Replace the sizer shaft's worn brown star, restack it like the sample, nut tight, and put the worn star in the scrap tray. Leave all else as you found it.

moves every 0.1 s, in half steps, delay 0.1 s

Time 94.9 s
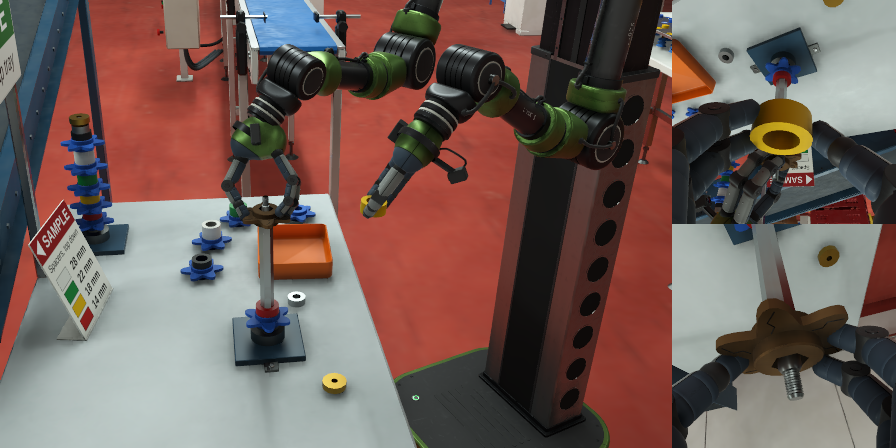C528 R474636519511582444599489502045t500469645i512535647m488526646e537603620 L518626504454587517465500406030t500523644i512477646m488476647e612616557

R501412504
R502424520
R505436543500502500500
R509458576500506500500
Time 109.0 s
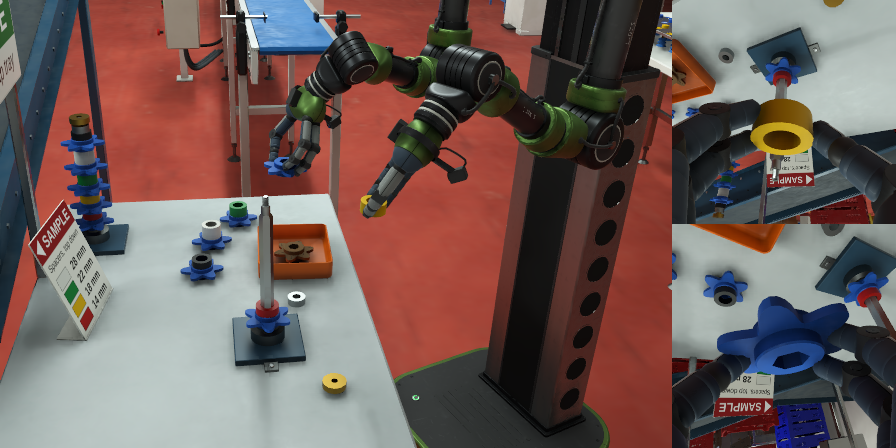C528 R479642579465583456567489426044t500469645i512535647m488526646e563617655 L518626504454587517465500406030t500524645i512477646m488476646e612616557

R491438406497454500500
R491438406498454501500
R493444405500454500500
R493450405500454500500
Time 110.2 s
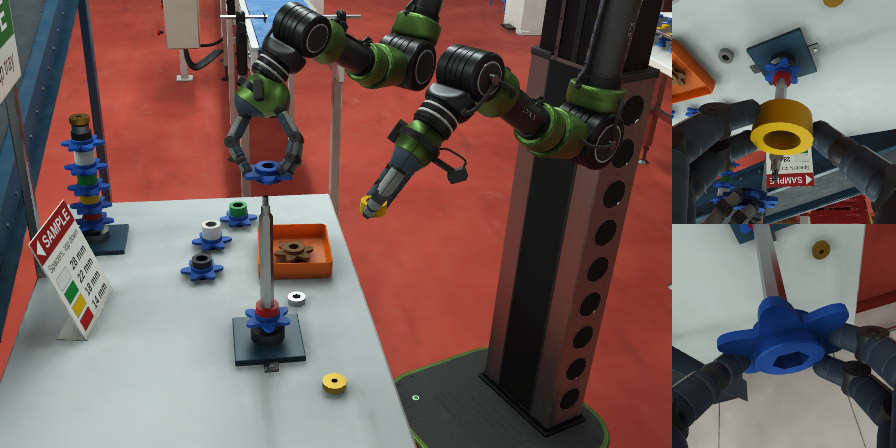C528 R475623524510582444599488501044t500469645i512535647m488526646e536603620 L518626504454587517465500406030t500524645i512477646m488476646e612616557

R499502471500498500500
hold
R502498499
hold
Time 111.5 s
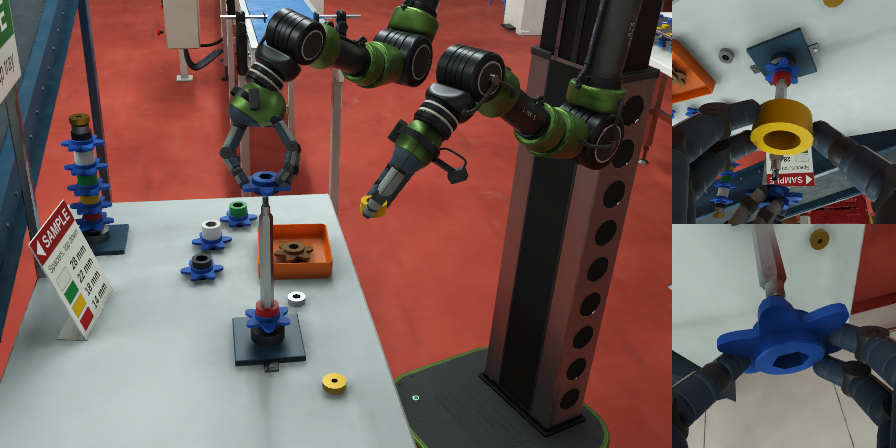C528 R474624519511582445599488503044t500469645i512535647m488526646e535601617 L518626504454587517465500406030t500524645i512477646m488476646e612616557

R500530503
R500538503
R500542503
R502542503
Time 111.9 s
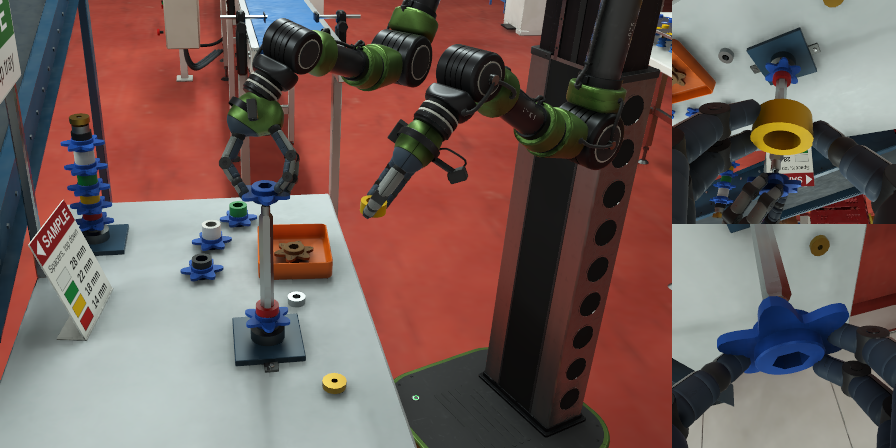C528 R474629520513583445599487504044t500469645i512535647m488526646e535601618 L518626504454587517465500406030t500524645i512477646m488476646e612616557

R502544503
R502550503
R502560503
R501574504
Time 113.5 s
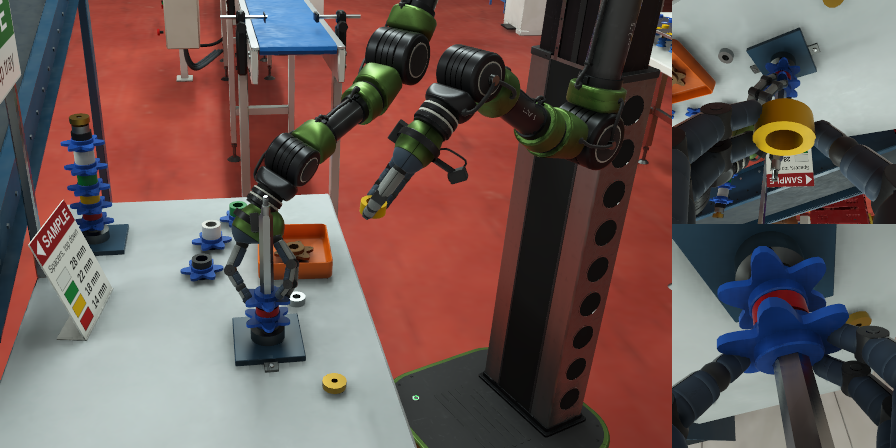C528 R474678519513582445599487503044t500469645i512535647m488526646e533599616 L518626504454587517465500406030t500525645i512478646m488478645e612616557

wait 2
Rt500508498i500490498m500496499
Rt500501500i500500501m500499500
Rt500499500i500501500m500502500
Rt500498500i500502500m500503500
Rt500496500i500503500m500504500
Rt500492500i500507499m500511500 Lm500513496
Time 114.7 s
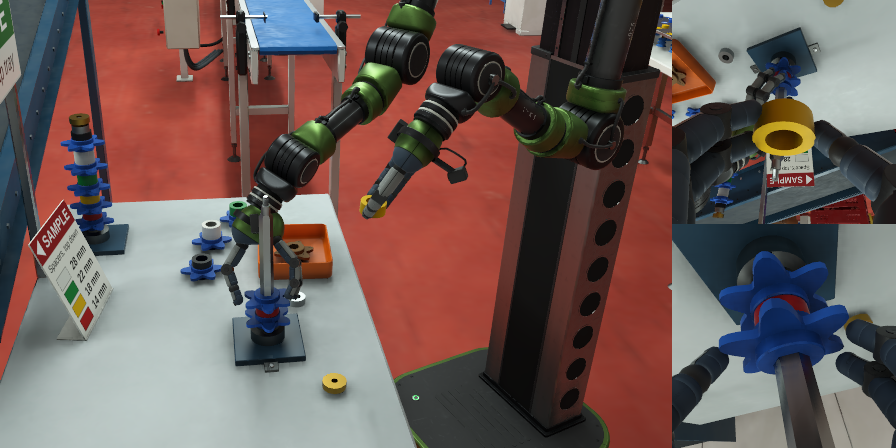C528 R474678520513582445599487503082t500450645i512552647m488546646e533599616 L518626504454587517465500406030t500525645i512478646m488477645e612616557

Ri500499500
Rt500499500
R502488503 L492496506
R501468504 L475494513
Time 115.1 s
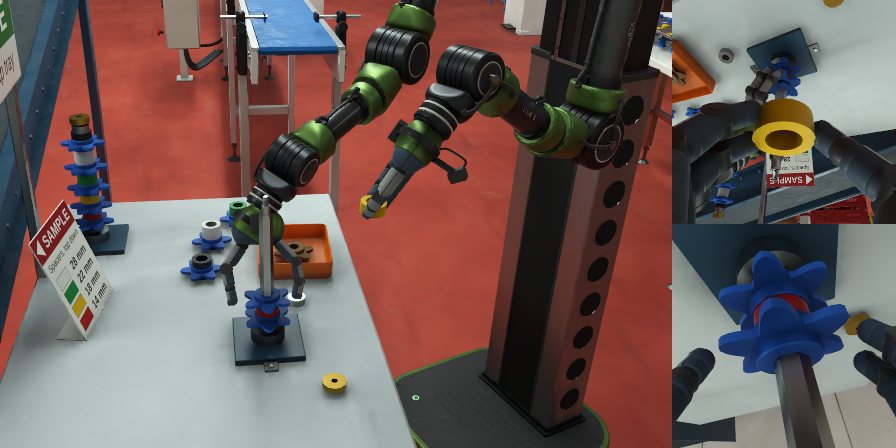C528 R474678520513582445599487503094t500444645i512555647m488555647e533599616 L518626504454587517465500406030t500525645i512478646m488477645e612616557

R498456521 L450490523
R493454549 L424486531
R487466582 L406484536
R482474607 L395488542
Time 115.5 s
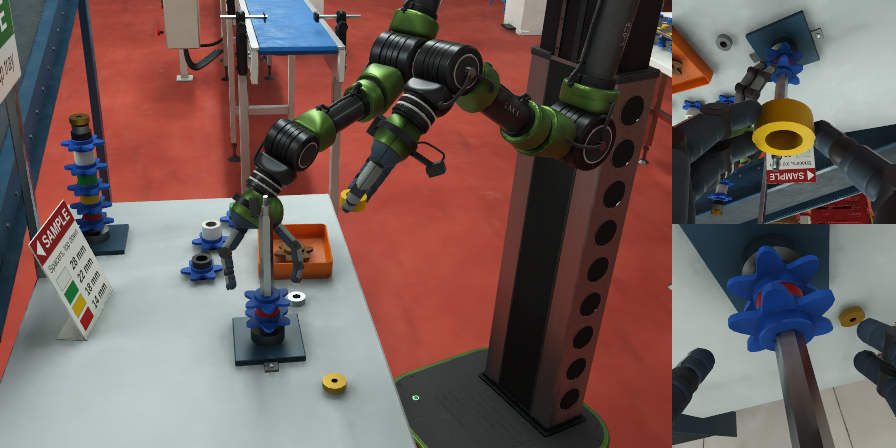C528 R473671524513583445599487503094t500444645i512555647m488555647e536603620 L508625507454587517465500406030t500525645i512478646m488477645e607616555

R481484623498502501500 L392492544
R480492629498508501500 L392496544
R480500629500512500500 L403498539
R479504627500516500500 L419500534
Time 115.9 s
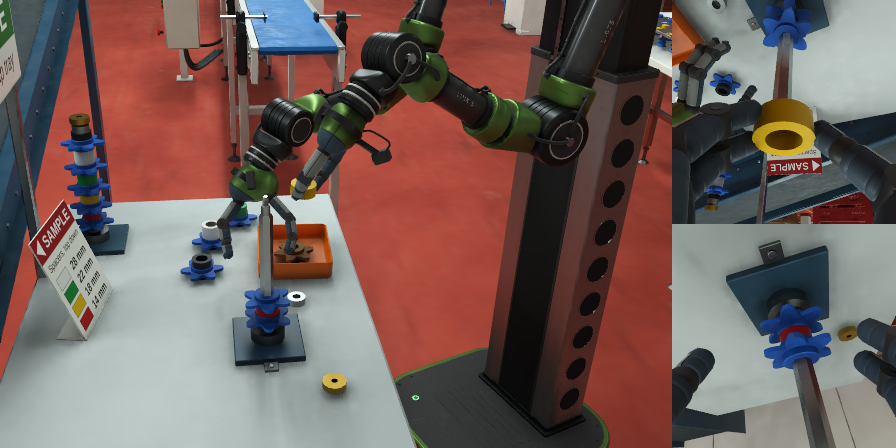C528 R469669546511582444599488501094t500444645i512555647m488555647e542610635 L489624514455588517465500406030t500525645i512478646m488477645e594613552

R477508628500516500500 L438502526
R477510628500518500500 L452504519
R476510626500518500500 L468504513
R478510625500518500500 L483502507
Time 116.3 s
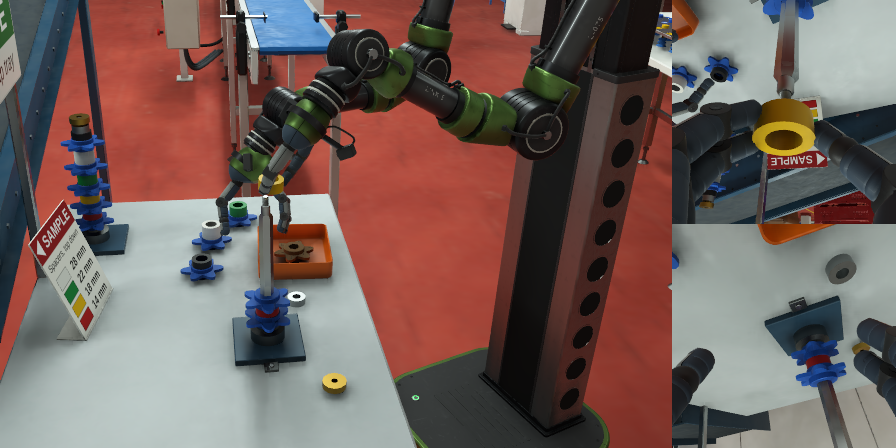C528 R465670568505582443599487490094t500444645i512555647m488555647e549614647 L478625519455587517465500406030t500525645i512478646m488477645e585610551

R478510625501516502500
R478510625501516502500
R478510625501518502500 L503498500
R478510625500518500500
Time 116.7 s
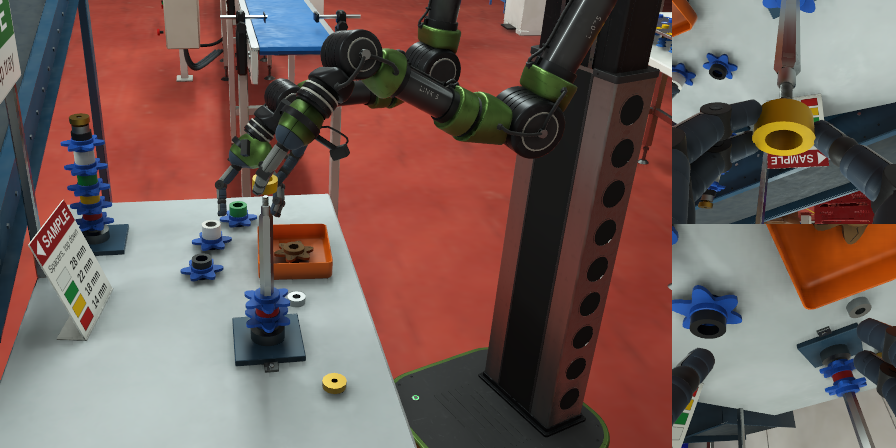C528 R460672591499582443597488480094t500444645i512555647m488555647e556616654 L476625519454587517465500406030t500525645i512478646m488477645e584609551

R478508625500518500500
R479510627500518500500
R476510626501518502500
R476510626501518502500
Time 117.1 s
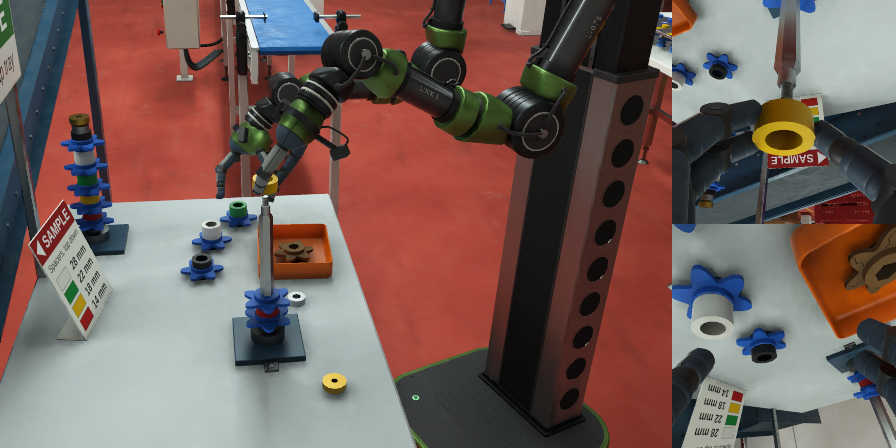C528 R456674613493582443594487470094t500444645i512555647m488555647e560617658 L476625519454587517465500406030t500525645i512478646m488477645e584609551

R479520620501516502500
R482536610500516500500 Lm500512497
R486550585502512499500
R493556549
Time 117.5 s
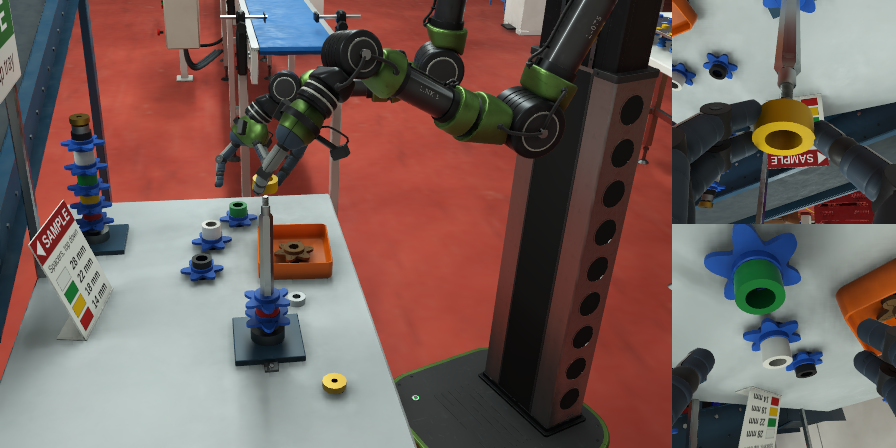C528 R451679634487582444591488461094t500444645i512555647m488555647e561617659 L476625519454587517465500406030t500525645i512478646m488477646e584609551

R498546521
R502526506501502502500
R501508502
hold
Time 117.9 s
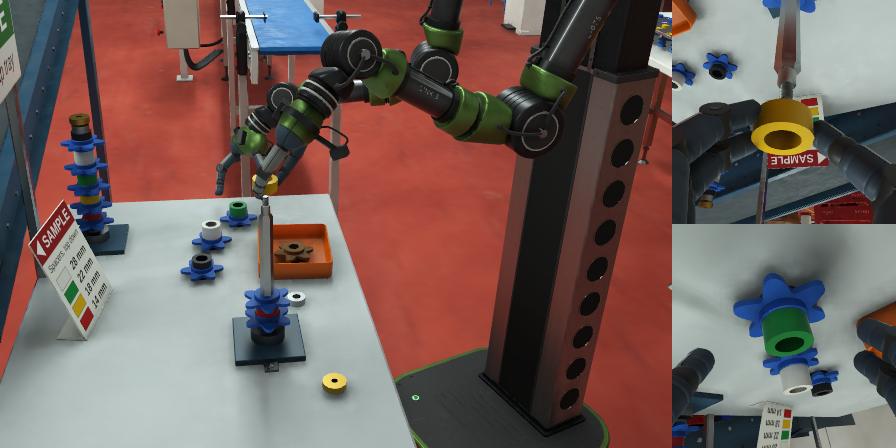C528 R451686638486582445590488459094t500444645i512555647m488555647e558617660 L476625519454587517465500406030t500524645i512477646m488477646e584609551

hold
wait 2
R502498499
R502498496 L503498498
hold
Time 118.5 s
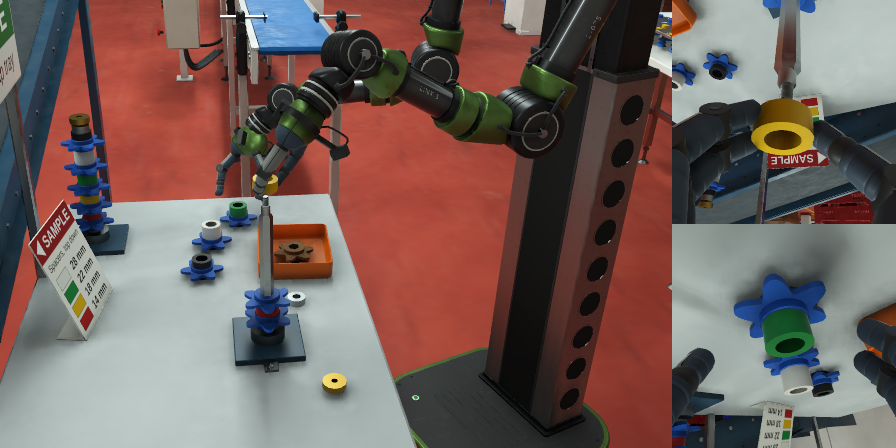C528 R451686638485582445590488458094t500444645i512555647m488555647e558617660 L476625519454587517465500406030t500524645i512477646m488477646e584609551

hold
L502500499
hold
hold
L501502502498500494500
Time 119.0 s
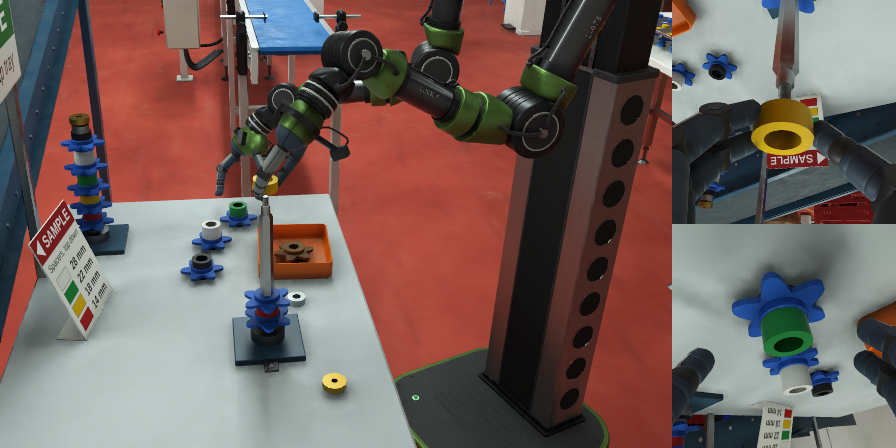C528 R451686638485582445590488458094t500444645i512555647m488555647e559617660 L476625519454587517465500406030t500524645i512477646m488477646e584609551

L500506503495500489500
L500520503495500489500
L501534502
L504542499
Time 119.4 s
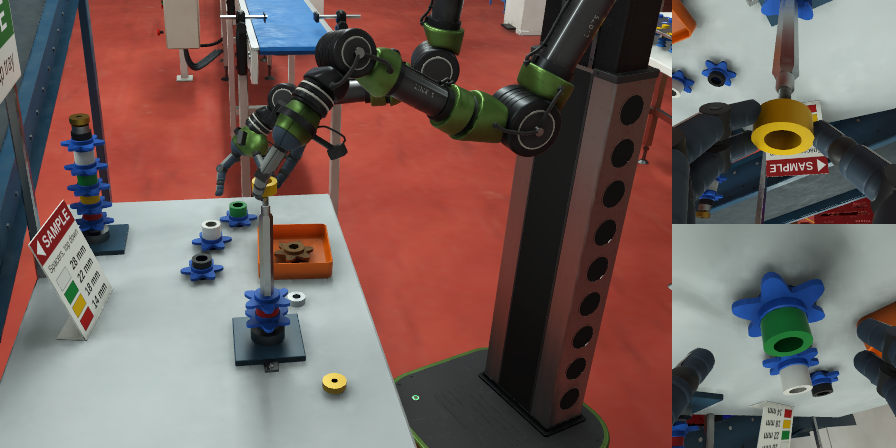C528 R451686638485582445590488458094t500444645i512555647m488555647e559617660 L476627519459590515465500406030t500524645i512477646m488477646e582608551

L504544499
L504544499
L503548500
L503560500
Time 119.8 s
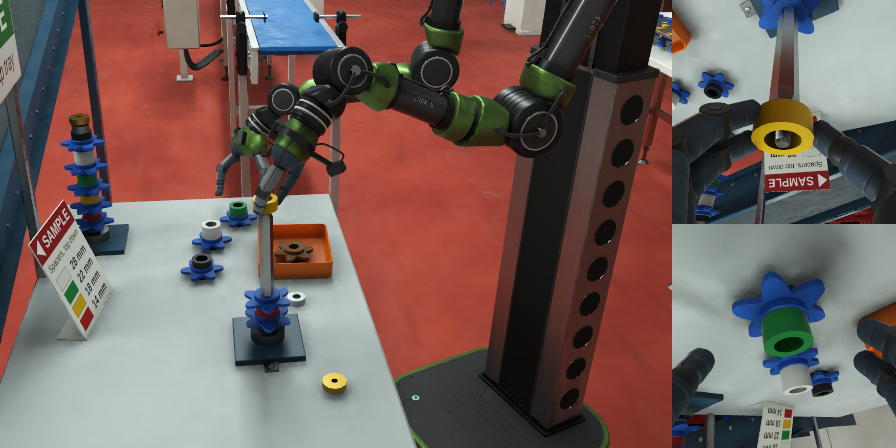C528 R451686638485582445590488458094t500444645i512555647m488555647e559617660 L476636519460590514465500406030t500524645i512477646m488477646e584610552

L503576500
L503590500
L503598500
L503600500
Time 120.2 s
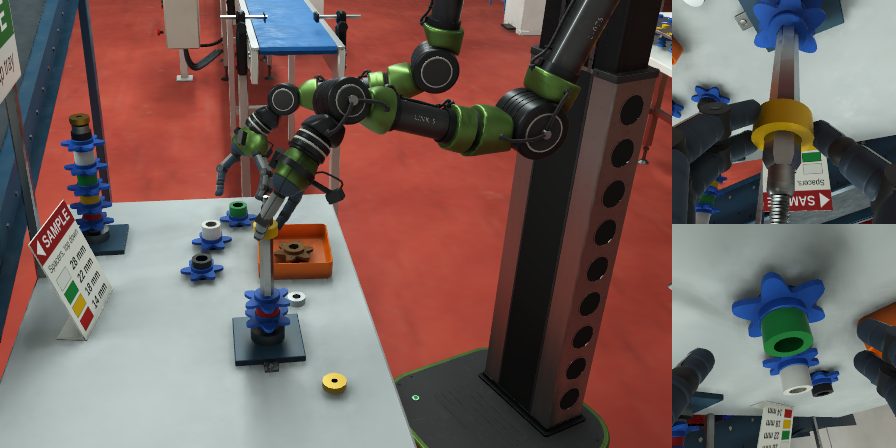C528 R451686638485582445590488458094t500444645i512555647m488555647e559617660 L476647519460590515465500406030t500524645i512477646m488477646e586610553

L503598500
L503588500
L503576500
L503556500
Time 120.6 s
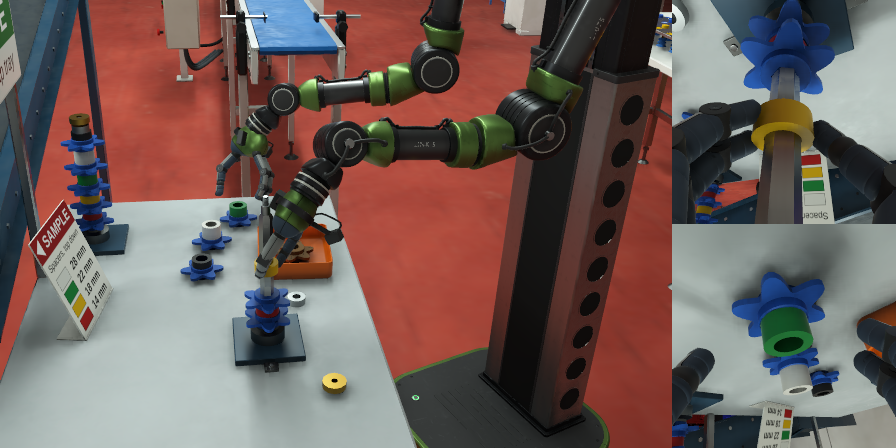C528 R451686638485582445590488458094t500444645i512555647m488555647e558617660 L476665519460590515465500406030t500524645i512477646m488477646e587611553

L503540500
L503520500
hold
hold
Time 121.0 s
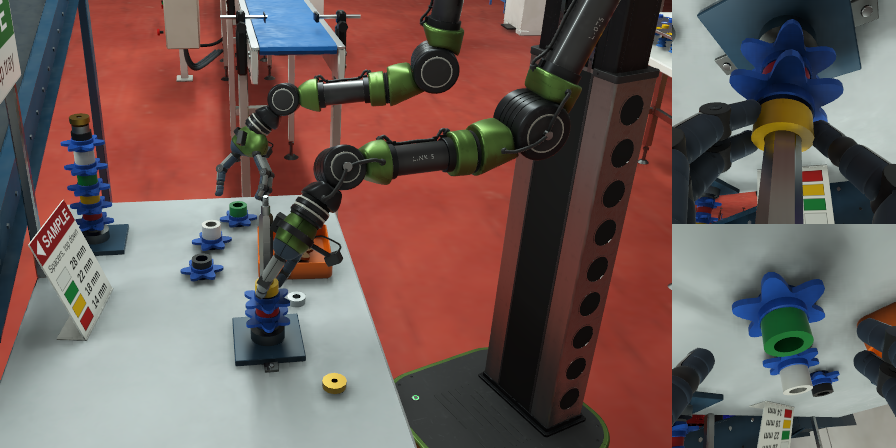C528 R451686638485582445590488458094t500444645i512555647m488555647e558617660 L476673519459590514465500406030t500524645i512477646m488477646e587611553

hold
R498512490t500505500i500495500m500495500
R494526477500502500500
R494538470t500505500i500495500m500495500 Lt500484494i500510498
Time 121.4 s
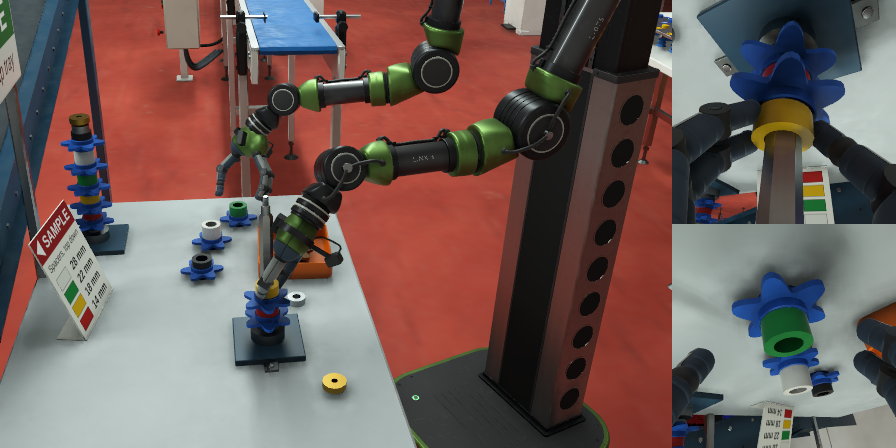C528 R450687637485582445590488458092t500445645i512554647m488554646e558617660 L476674519459590514465499406030t500524645i512477646m488477646e587611553

R494544470500502500500t500505500i500496500m500496500
R496544481t500501500i500499500m500499500
R498538490i500499500
R502524499t500499500
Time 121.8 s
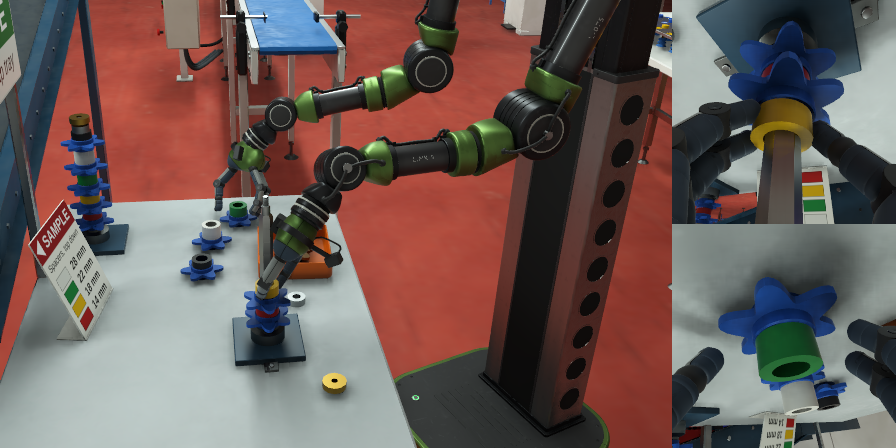C528 R449694632485582445590488457081t500451645i512549646m488549646e554616659 L476674519459590514465499406030t500524645i512477646m488476646e587611553

R503512500
R503502500
hold
hold
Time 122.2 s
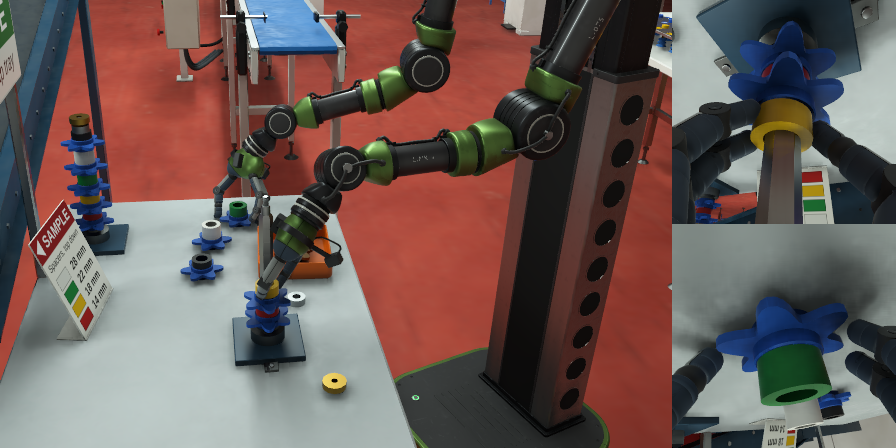C528 R449698632485582445590488457082t500450645i512549646m488549646e553616659 L476674519459590514465500406030t500524645i512477646m488476646e587611553

Rt500509500i500491500m500491500 Lt500492498i500506499m500507498
Rt500512500i500488500m500488500 Lt500501500i500501500m500501500
Rt500512500i500488500m500488500 Lt500501500i500499500m500499500
Rt500512500i500488500m500488500 Lt500502500i500497500m500497500
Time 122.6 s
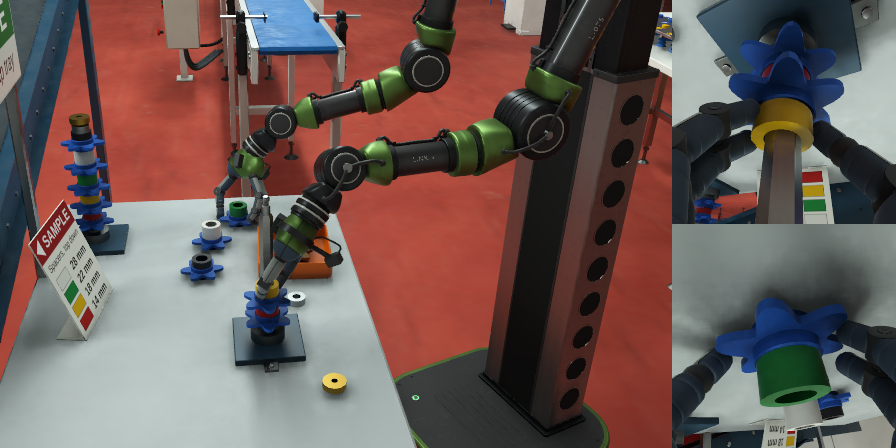C528 R449698632485582445590488457065t500458645i512540647m488540647e553616659 L476674519460590514465500406033t500525645i512476647m488476647e587611553

Rt500512500i500488500m500488500 Lt500503500i500496500m500496500
Rt500512500i500488500m500488500 Lt500508500i500491500m500492500
Rt500504499i500496499m500499499 Lt500516500i500484500m500485500
Rt500509497i500490497m500497498 Lt500520500i500480500m500481500
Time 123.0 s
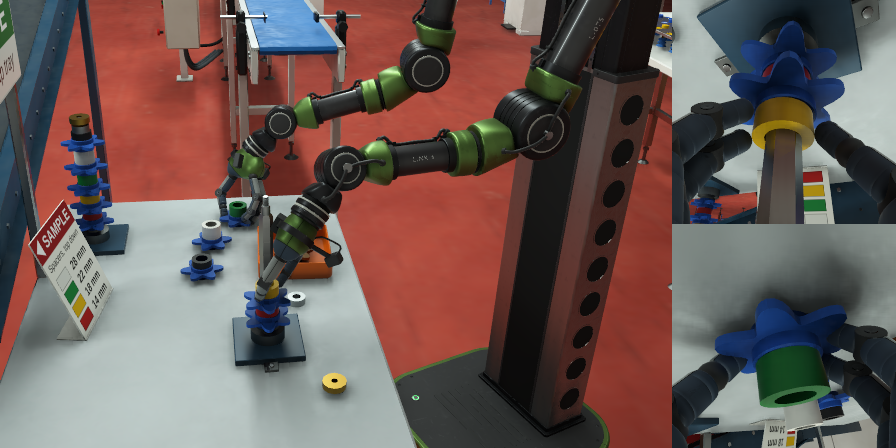C528 R449698632485582445590488457047t500467646i512535648m488527647e553616659 L476674519459590514465499406045t500531645i512470647m488469647e587611553

Rt500515495i500485496m500494497
Rt500514496m500494498 Lt500508500
Rt500516496i500481496m500491498
hold
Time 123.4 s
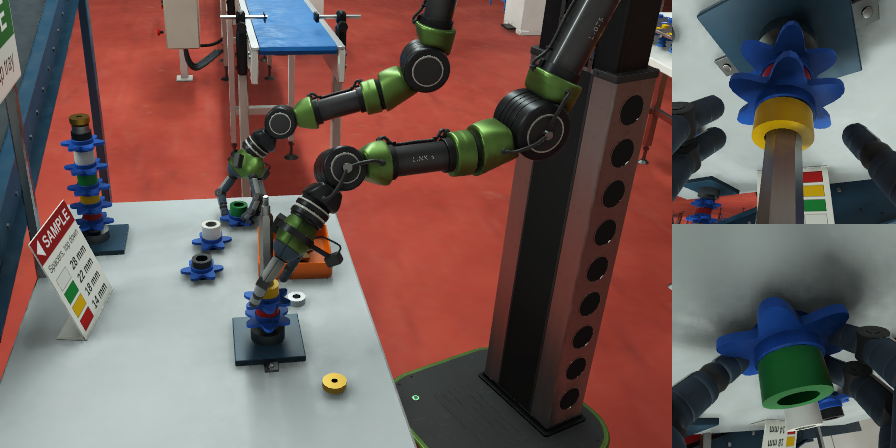C528 R449698632485582445590488457045t500469645i512535647m488527645e553616659 L476674519459590514465499406079t500549645i512453647m488453647e587611553

R503490500 Lm500499500
R503476500
R502452499
R502426496
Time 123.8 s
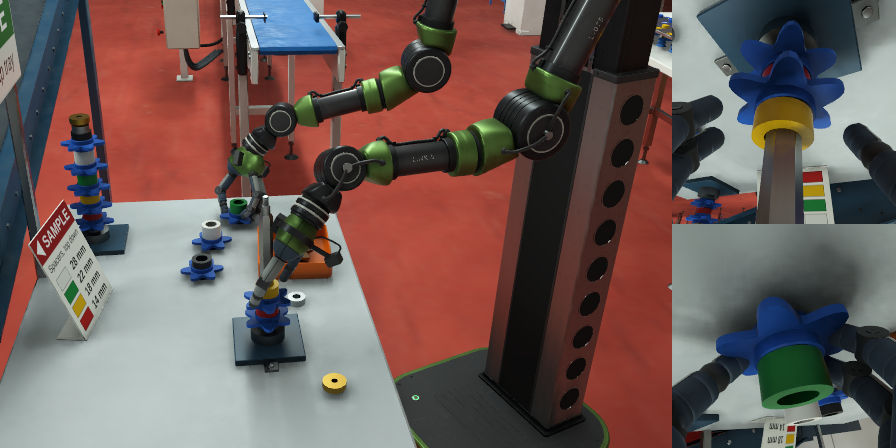C528 R449696632485582445589488457045t500469645i512535647m488526645e553616659 L476674519459590514465499406080t500549645i512452647m488452647e587611553

R506408484500498500500 L502488499
R511398460500496500500 L503470498
R516402435500492500500 L520456493
R521412415500488500500 L547456484
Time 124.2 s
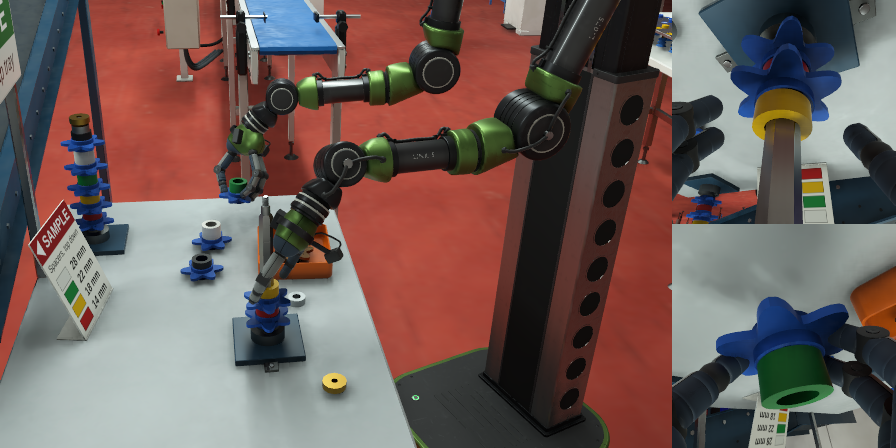C528 R450680628485582445590488458045t500469645i512535647m488526645e558617659 L476671519459590514465499406080t500549645i512452647m488452647e587611553

R523420404500486500500 L579468470
R527426398500486500500 L598480456
R526428397500486500500 L599494446498504494500
R526428397497486500500 L580510440493508483500
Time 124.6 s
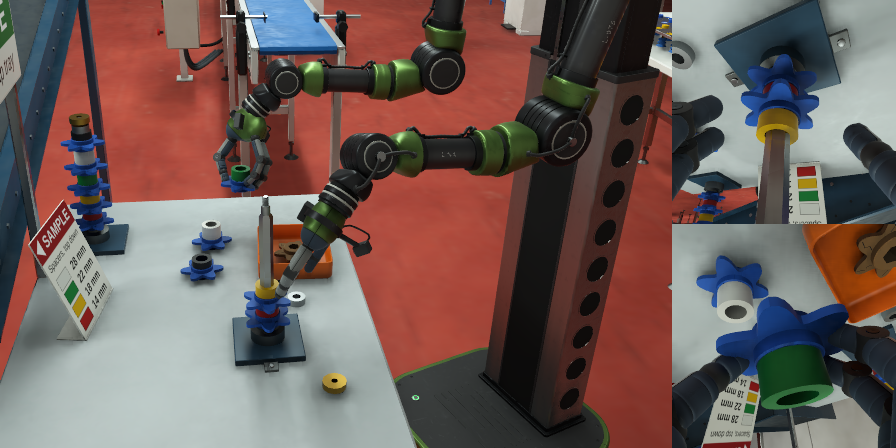C528 R454666611490583445593489465045t500469645i512535647m488526645e560617658 L489665513460590514465499406080t500549645i512452647m488452647e597614554

R523428396497486500500 L556524437488514472500
R523428396499486498500 L538536432483516465500
R521430397500486500500 L528542429481518462500
R524428398500486500500 L527544427481518462500
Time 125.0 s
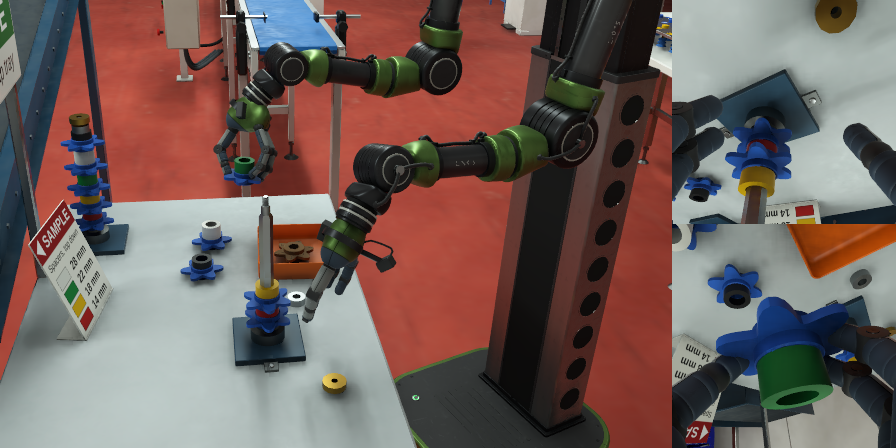C528 R458654592495582444596488473045t500469645i512535647m488526645e557616655 L499670502476597510458499409080t500549645i512452647m488452647e598614552

R526428397498486501500 L526552436483516465500
R526426397497486500500 L524562444485514471500
R527428398499486498500 L517568461488510479500
R524426398500486500500 L511566478
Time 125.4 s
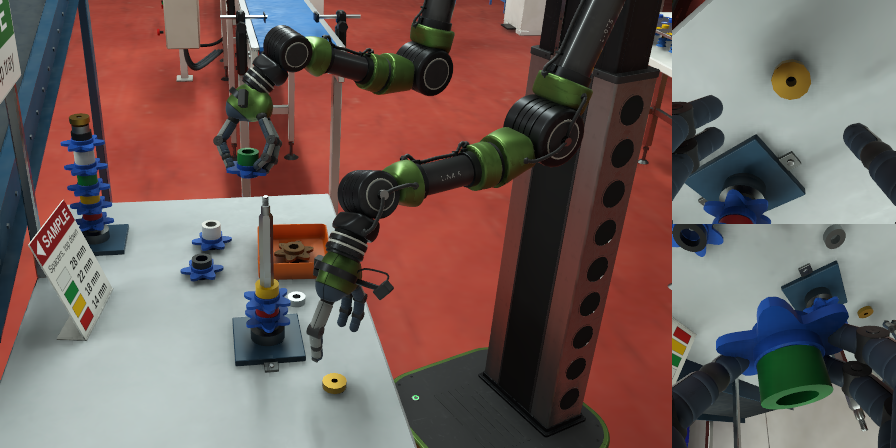C528 R462641574499582443598488481045t500469645i512535647m488526645e551615650 L504680490497600502449500414080t500549645i512452647m488452647e590611547

R524428398500486500500 L506548491
R524432395500486500500 L503526498
R526438394499486498500
R527448388497486500500 L501500502
